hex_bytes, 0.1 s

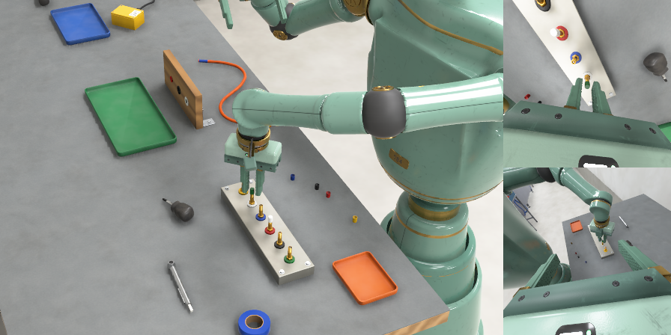R 23 895 1619, 22 48 -85, -97 -2 -26, 110. L 18 1164 1370, 0 100 0, -95 0 30, 19. Camera 1238, 1 63 78, 100 -1 0

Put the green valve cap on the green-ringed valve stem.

8008008008008008000007FC8068027F1813AB5D45
